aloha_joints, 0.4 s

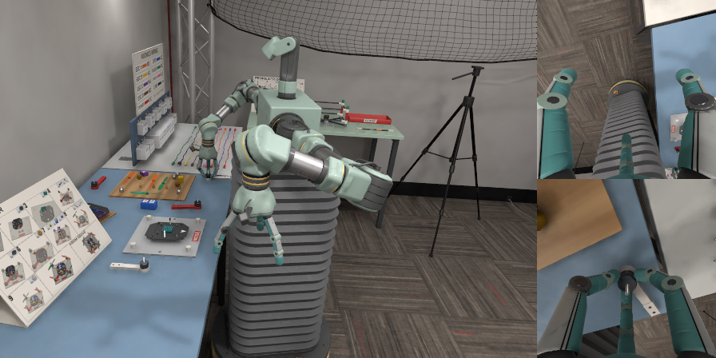R joints 81 87 -118 121 -131 70 -6, 282 -448 28, 0 0 -100, -89 -45 0, 25, tips 0 -19 148, 19 11 148, -18 11 148. L joints 93 110 -71 113 -138 143 -43, 204 579 304, 0 0 -100, 99 15 0, 142, tips 0 82 147, 71 -41 147, -71 -41 147. Torso joints 412. Base. Camera 321 1330 810, -17 -90 -41, -98 16 6
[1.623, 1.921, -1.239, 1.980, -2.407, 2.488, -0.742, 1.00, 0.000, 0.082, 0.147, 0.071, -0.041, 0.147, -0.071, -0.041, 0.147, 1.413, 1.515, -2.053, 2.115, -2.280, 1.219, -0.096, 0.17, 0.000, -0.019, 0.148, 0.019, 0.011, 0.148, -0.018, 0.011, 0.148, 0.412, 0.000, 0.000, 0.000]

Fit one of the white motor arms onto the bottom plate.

[1.623, 1.921, -1.239, 1.980, -2.407, 2.488, -0.743, 1.00, 0.000, 0.082, 0.147, 0.071, -0.041, 0.147, -0.071, -0.041, 0.147, 1.419, 1.520, -2.048, 2.122, -2.280, 1.231, -0.102, 0.05, 0.000, -0.003, 0.139, -0.005, -0.002, 0.134, 0.005, -0.003, 0.134, 0.412, 0.000, 0.000, 0.000]
